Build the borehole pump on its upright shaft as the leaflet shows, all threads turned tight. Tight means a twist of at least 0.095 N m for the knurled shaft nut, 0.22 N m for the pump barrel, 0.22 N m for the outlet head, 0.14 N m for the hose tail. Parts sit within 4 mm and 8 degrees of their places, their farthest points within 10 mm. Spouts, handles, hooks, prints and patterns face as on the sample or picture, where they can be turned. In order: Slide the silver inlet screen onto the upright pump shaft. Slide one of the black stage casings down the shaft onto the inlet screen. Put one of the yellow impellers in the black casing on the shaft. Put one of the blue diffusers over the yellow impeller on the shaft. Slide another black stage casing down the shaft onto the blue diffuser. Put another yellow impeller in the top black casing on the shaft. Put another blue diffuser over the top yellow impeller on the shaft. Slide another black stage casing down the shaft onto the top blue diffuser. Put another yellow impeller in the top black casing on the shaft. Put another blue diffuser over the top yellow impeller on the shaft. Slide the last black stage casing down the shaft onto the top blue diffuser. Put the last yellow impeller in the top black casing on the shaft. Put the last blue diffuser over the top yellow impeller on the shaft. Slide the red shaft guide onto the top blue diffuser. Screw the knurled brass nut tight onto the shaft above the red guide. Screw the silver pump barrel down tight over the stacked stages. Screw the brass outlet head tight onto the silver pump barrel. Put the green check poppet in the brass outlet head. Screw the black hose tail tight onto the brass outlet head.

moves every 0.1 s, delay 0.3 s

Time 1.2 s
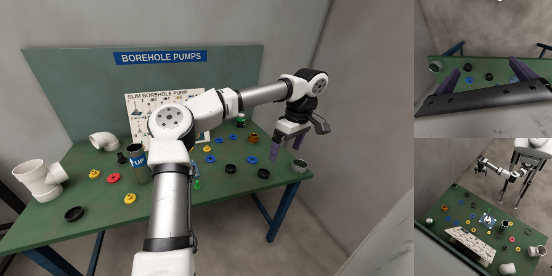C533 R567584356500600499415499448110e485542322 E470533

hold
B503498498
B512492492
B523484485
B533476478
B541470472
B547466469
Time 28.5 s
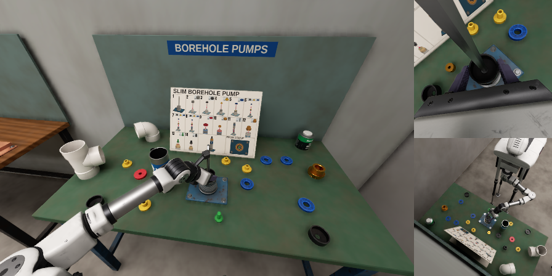C537 R504636368542570557580500440063e419596267 E505536

hold
hold
R499497498
R495494494
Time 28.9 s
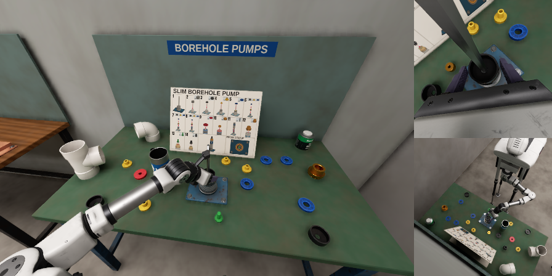C537 R504636368542570557580500441081e419596267 E505536

R488490486
R480486478500501500500
R471488475499502500461
R460496479499504500500
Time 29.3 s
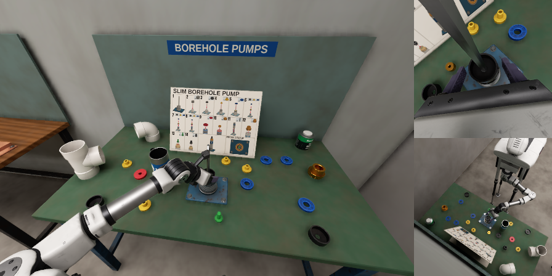C537 R501634365542570557581500441081e418594263 E505536

R454505485500505500500
R451510489500505500500
R450513490500506500500
R451513490500506500500
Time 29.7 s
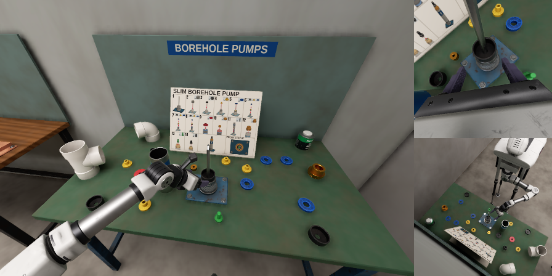C537 R488631357544571555578500437081e415592245 E505536

R451513491500506501500
R451513491500506501500
R450513491500506500500
R451513490499506500500
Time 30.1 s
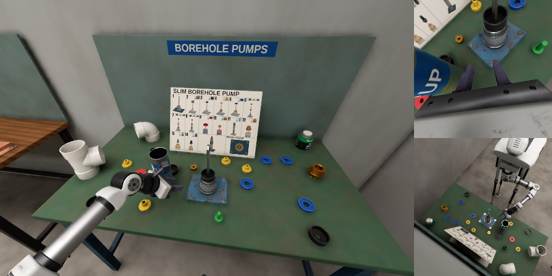C537 R467636352549570552573500431042e417598233 E505536

R454515491499506501500
R460516492500505501500
R472516495500504500500
R487515498
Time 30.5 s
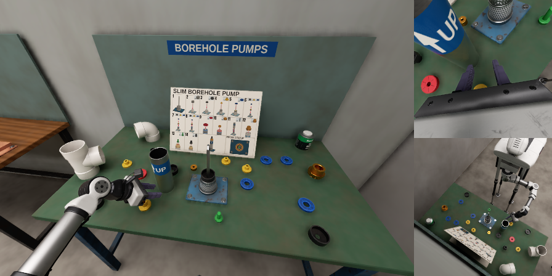C537 R446642347554570547566500425042e419603230 E505536

R497511500
R499506500500500501500
hold
hold
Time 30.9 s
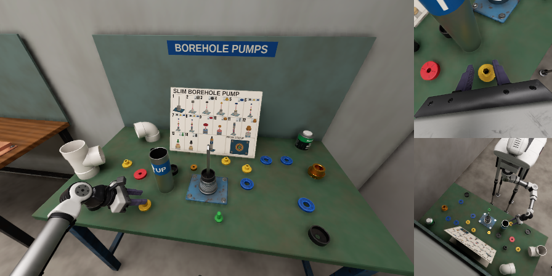C537 R436648345556570544562500422042e420606230 E505536

hold
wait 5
R501505498
R502509497
R502511498
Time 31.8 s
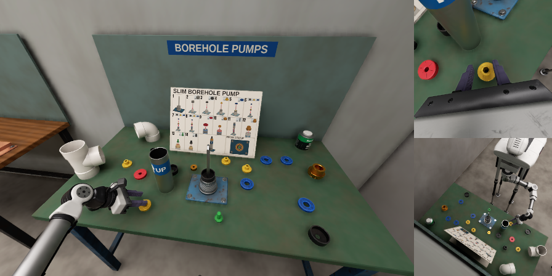C537 R436649345555571544562500422042e420606230 E505536

R501511499
R500507500
hold
hold
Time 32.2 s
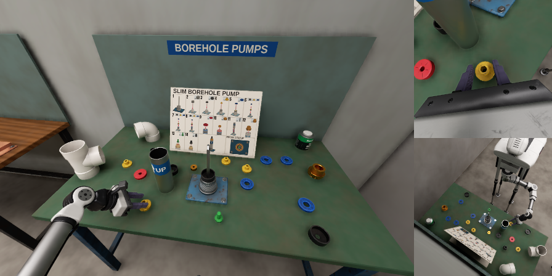C537 R436653344555571544562500422042e420608230 E505536

R500500500500500500471
hold
hold
hold
hold
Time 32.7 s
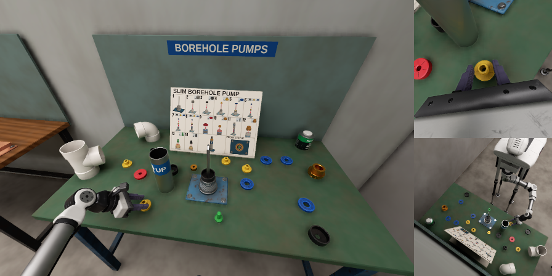C537 R436654344555571544562500422042e420608230 E505536

hold
R500499500
R500493500
R502485500
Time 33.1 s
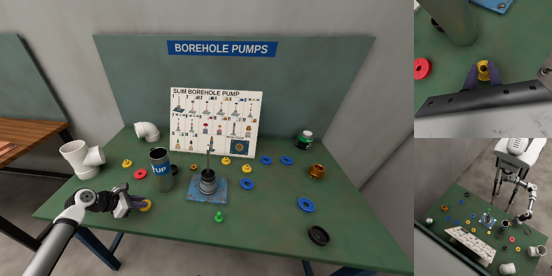C537 R436654344555571544562500422023e420608230 E505536

R508473499500499500500
R515463498500498500500
R523458498500498500500
R529456498500497500500
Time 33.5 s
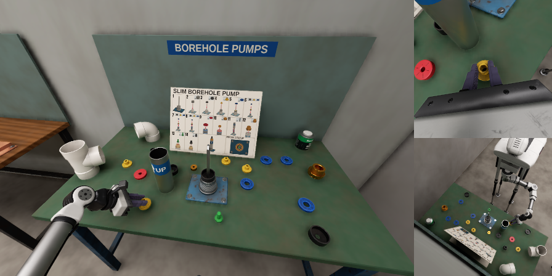C537 R439646344555571545563500422023e420605229 E505536

R532456498500496499500
R533456497500496499500
R533456498500496499500
R533457500500496500500
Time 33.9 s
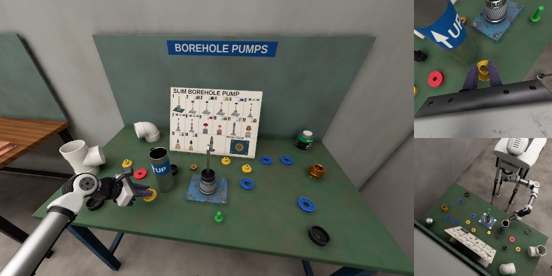C537 R451627343552571547567500426023e418595226 E505536

R534458505501497500500
R534459509501497499500
R534461514500496499500
R534462519500496500500
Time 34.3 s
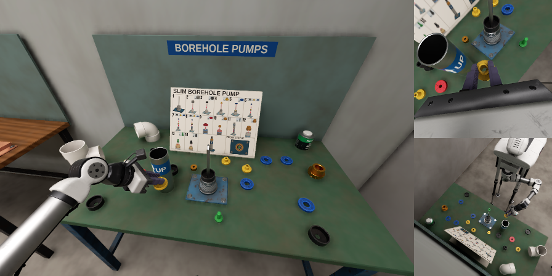C537 R464610344550571550571500429023e417583227 E505536

R534464524501496500500
R534467527501496499500
R536471528500496499500
R538475528500496500500
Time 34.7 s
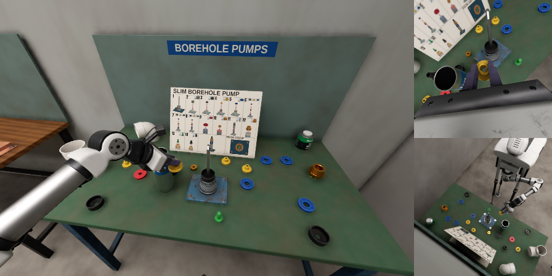C537 R480592354546571553575500434023e416568239 E505536

R540484525501497500500
R539493520501497500500
R529500513
R518502507
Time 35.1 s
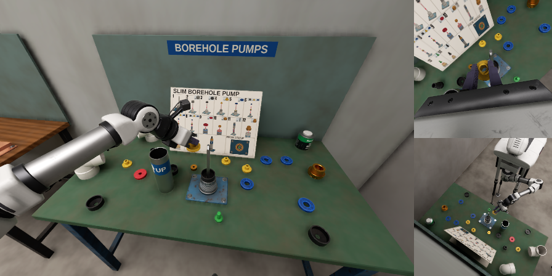C537 R494583364544571555578500438023e420553256 E505536

R508502503
hold
hold
R500500499
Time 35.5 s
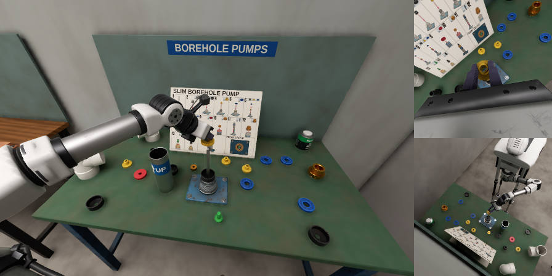C537 R503584368543571556579500439023e423547264 E505536

hold
R500504500
R500507500
R500510500
R500511500
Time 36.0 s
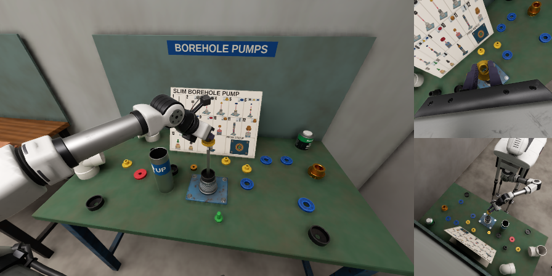C537 R503584368543571556579500439023e423547264 E505536

R500511500
R500511500
R500511500
R500511500
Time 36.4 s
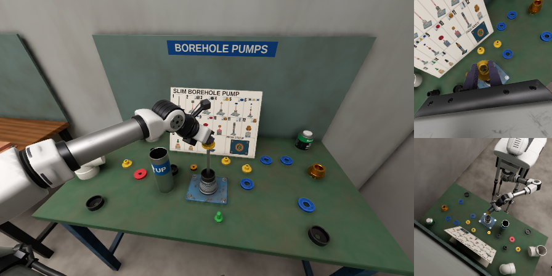C537 R503588368543571556579500439023e423549264 E505536

R500510500
R500509500
hold
R500501500
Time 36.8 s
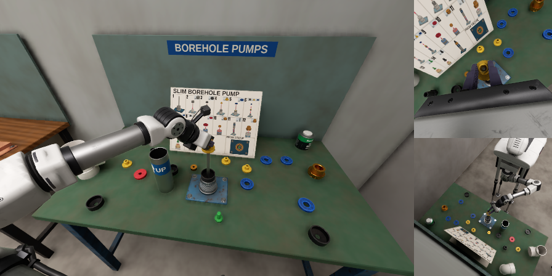C537 R503594368543571556579500439023e422550264 E505536

hold
R500500500
R500501500
R500506500
R500513500
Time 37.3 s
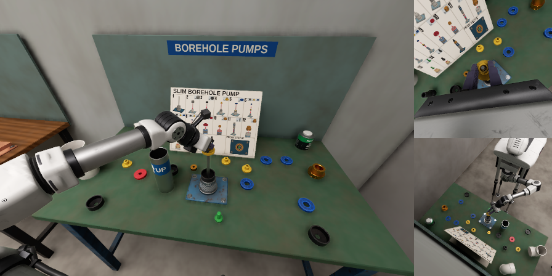C537 R503595368543571556579500439023e422550264 E505536

R500522500
R500528500
R500532500
R500532500
